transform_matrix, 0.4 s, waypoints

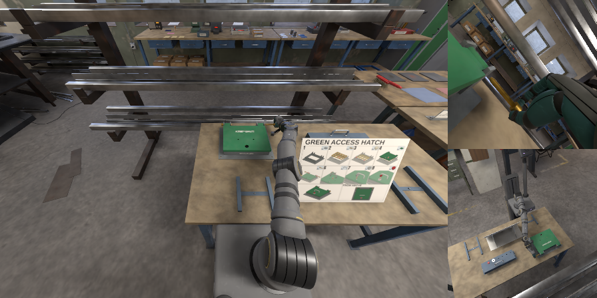R 781 -175 52, 50 -5 -86, 86 8 50, 4, tips 14 28 104, 13 52 105, 6 38 53. Base. Head 0 49. Camera 19 158 678, 66 0 -75, 0 -100 0
matrix: -0.041 0.863 0.504 0.781 0.996 0.079 -0.053 -0.175 -0.085 0.499 -0.862 0.052; gripper: 0.004; thumb: 0.014 0.028 0.104; index: 0.013 0.052 0.105; middle: 0.006 0.038 0.053
base: 0.000 0.000 0.000
head: 0.000 0.851

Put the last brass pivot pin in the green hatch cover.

matrix: -0.024 0.864 0.502 0.780 0.995 0.068 -0.069 -0.171 -0.094 0.498 -0.862 0.052; gripper: 0.000; thumb: 0.015 0.040 0.101; index: 0.015 0.041 0.102; middle: 0.006 0.037 0.054
head: -0.002 0.850
